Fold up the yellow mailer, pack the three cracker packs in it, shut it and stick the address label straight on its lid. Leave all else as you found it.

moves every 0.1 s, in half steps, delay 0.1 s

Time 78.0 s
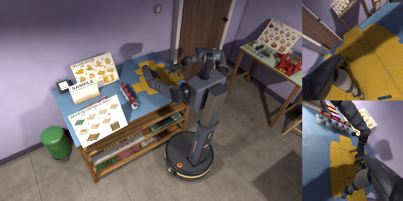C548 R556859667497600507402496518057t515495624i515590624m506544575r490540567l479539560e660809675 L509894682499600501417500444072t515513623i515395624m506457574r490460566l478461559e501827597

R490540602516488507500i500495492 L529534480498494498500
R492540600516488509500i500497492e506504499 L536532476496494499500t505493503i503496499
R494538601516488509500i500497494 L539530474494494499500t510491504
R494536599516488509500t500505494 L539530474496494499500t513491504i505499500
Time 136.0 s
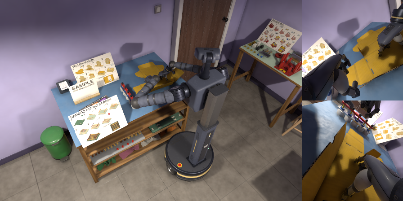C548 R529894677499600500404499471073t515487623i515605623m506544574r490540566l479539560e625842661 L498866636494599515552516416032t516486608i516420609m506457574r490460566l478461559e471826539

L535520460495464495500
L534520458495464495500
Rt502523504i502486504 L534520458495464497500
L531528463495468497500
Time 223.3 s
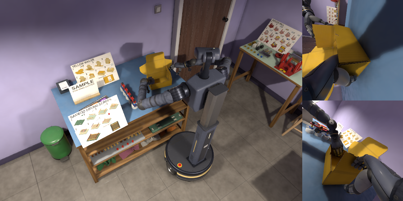C548 R555864678454589503411454509063t515508624i521585625m504586625r488587621l473588609e676820667 L494890664474577558409500458006t512463625i520443625m504441625r487441622l473442610e482844550

R474512501501480514500i500501500e480524500
R472514502501480514500i500502500e478566484
R469518500499476516500e470594472 L502510500
R467528499499472513500i500504500
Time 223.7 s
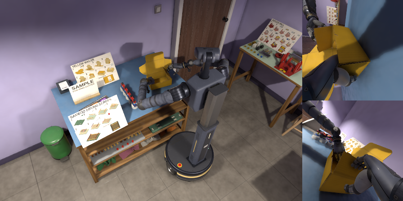C548 R550866679446584496416446497062t515508624i521583625m504586625r488587621l473588609e673826667 L494890664474577558409500458007t512463625i520443625m504441625r487441622l473442610e482844550

R465540497501470504500i500504500
R468544494503476493500i500504500 Lr500501500
R478538492503486485500
R486526493505494476500i500499500
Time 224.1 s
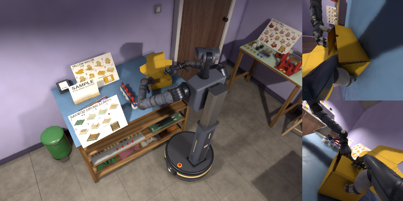C548 R543874677447584486418445481064t515508624i521587625m504585625r488587621l473588609e662839663 L495890664473577558409500458007t512464625i520444625m504441625r487441622l473442610e482844550

R489518494508496468500
R487518497511496463500
R487524497511494463500t500501500
R491522498508494472500
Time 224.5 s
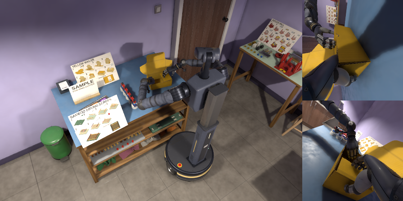C548 R542879676472596491408470474064t515507624i521586625m504586625r488587621l473588609e652830670 L495890664473577558409500458007t512464625i520444625m504441625r487441622l473441610e482844550

R496512499503496487500
Rt500502501
hold
Ll500501500
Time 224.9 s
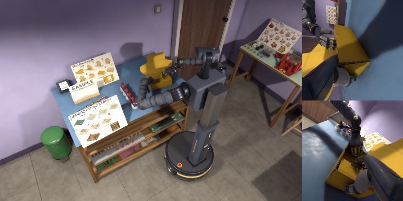C548 R542881676477597492407476472064t515507625i521586625m504587625r488587621l473588609e650829671 L495890664473577558409500458007t512464625i520444625m504441625r487441622l473441610e482844550

R500504500504500499500t500499500i500495500r500495500l500497500
R500506502512500498500t500498499e501484506
R503508504517500494500i500499500r500495500l500497500 Ll500502499
R503506505520502496500t500506500i500497500m500498500l500497499
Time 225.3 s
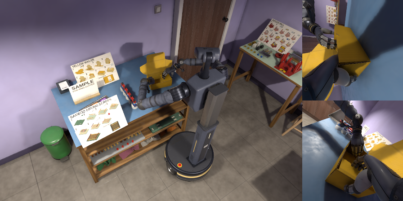C548 R542881676479598499407480470065t515506624i521585625m504586625r488582621l473585610e650826672 L495890664473577558409500458007t512464625i520444625m504441625r487441622l472441610e482843550

R503508505520502496500
R503508505520502496500t500508500i500494500m500497500r500497500l500497500 Ll500501500
R503510504520502496500t500506500i500493500m500496500r500496500l500497500
R503508504518502496500t500505500m500496500r500496500l500496500
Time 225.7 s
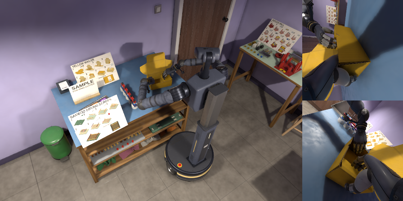C548 R543883677482597514406487469054t515514624i522583625m504583625r488579621l473581609e651823673 L495890664473577558409500458007t512464625i520444625m504441625r487441622l472441610e482843550

R503508505518500498500t500504500i499493500m500496500r500496500l500496500
R503508505520500500500t500504500i499493500m500496500r500496500l500496500
R504506507520502500500t500504500i499492500m500496500r500496500
R504506507520502500500t500504499i500493499m500496499r500496500l500496500 Lt501491497
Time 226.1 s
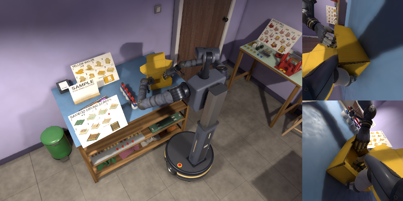C548 R543884679482595527406491468046t515518624i521579626m504579625r488575621l473577609e651823673 L495890664473577558409500458007t512464625i520444625m504441625r487441622l472441610e482843550

R504508507519502502500t500504499i500492499m500496499r500496500l500496500
R504506507519502502500t500504499i500493499m500496500r500496500l500496500
R504506507518502500500t500503500i500494500
R501504506512502500500t500503500i500494500m500498500r500498500l500498500
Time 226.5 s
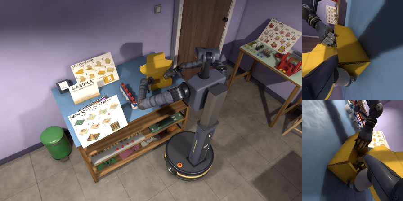C548 R544885681481589542405495469036t515523623i521574625m504573625r488569621l473572609e653826671 L495890664473577558409500458007t512464624i520444625m504441625r487441622l472441610e482843550

Rt500503500i500494500m500498500r500498500l500498500
R500504502502500500500t500503500i500494500m500497500r500497500l500497500
Rt500503500i499494499m500497500l500497500
Rt500503500i499494499m500497500r500497500l500497500
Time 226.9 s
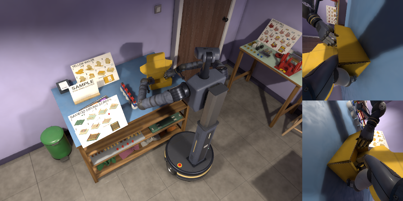C548 R545885681482588544405496469031t515525624i521571626m504571625r488567621l473569609e653827671 L495890664473577558409500458007t512464624i520444625m504441625r487441622l472441610e482843550

Rt500505499i499493499m500497500r500497500l500497500 L498500500500500500500
Rt500506499i500492499m500497500
Rt501507499i500492499m500497500r500498500l500498500 L500502502
Rt501509498i500492498m500497499r500498500l500498500 Lr501502499
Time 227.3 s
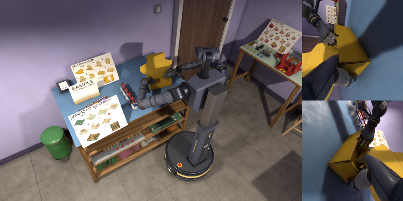C548 R545885681482588544405496469024t515528624i521568625m504567625r488564621l472566609e653827671 L494890664473577557409499457007t512464624i520443625m504441625r487441622l472441610e482843551

Rt501510497i500492498m500497499r500498500l500497500
Rt501511497i500491498m500497499r500498500
Rt501512497 Lr500501500
Rt501513497m500498500l500499500 Lt502491497
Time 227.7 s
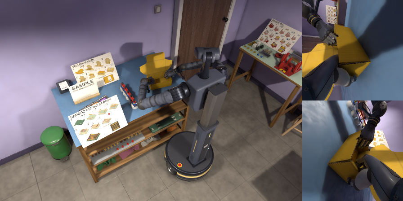C548 R545885681482588544405496469019t515530623i521564625m504564624r488561621l472563609e654827671 L494890664473577557409499458007t512464624i520444625m504441625r488441622l472442610e482843551

Rt502514496i499492498m500497500r500499500l500499500 Lt502488496i500504498m500501499
R498498498502498502500t502515496i499491498r500498500l500498500 L500504498t504477491i500509496m500504498r500503499l500502499
R498498498507498503500t502517495i499490497m500496499 L500506498504502499500t505466484i499515494m500507497r500504498l500503499
R500498498509498502500t502518494i500489497r500498500l500498500 L501508496t506465482i499516493r500505498
R500498500509500502500t502520494i500488497m500495499r500497499 Lt506465482
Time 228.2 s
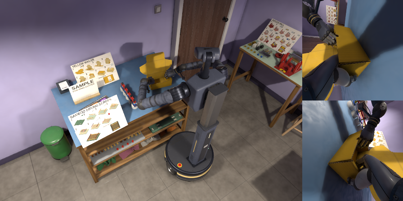C548 R545885681481587546405496468017t515531623i521564625m504563624r488560622l472561609e654827671 L494890664473577558409500458005t512463624i520445624m504442624r488442622l472442609e482843550

R499502504509500504500t502520493i500487496 Ll501502500
R499504506509500506500t503521493i499486496m500494498r500496499l500499500 Lm501506497
R501504506510500508500t503523492i499485495m501493497
R502506508510502508500 Ll501503499
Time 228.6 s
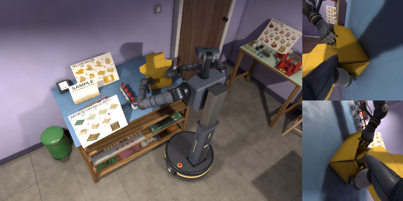C548 R545885682477582552406494468016t515532623i521564626m504563625r487560622l472560609e656831669 L494890664473577557409499458004t512463624i519445624m504443624r487442621l472442610e482843550

R502506510512502508500t503525491i499483495m501492497r500496498l500499500
R502506510512502508500
Rt503526489i499482494m500491496r501495498
hold
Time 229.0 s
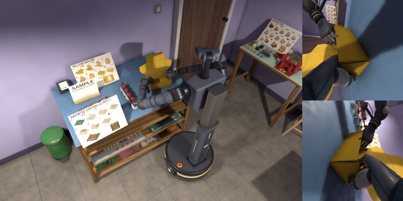C548 R544885683473577558406491467016t515533624i522564626m505563625r487560622l472559609e658834667 L494890664472577557410499457004t512463624i519445624m504443624r487442621l472443609e482843550

Rt504528488i499481493m500490495 L502508498505504497500
R504504507
Rt504529487i498480492m500489495 Lm500504498
hold
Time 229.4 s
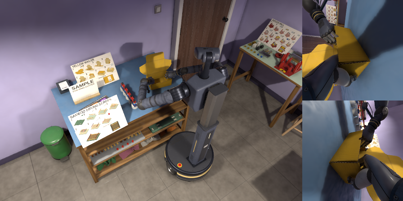C548 R545885683472577558406491467015t516533623i523564626m504563625r488560622l472559609e658834667 L494890664472577557410499457004t512463624i519445624m504443624r487442621l472443609e482843550

R502504508
hold
hold
hold
